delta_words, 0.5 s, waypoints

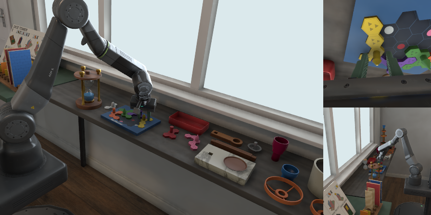R -33 569 1080, 6 91 41, -99 0 16, 36. Base. Camera 604, 4 43 90, 100 -9 0

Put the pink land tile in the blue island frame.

R right 25 up 45 near 17 tipnear 1 ccw 3 B500500500
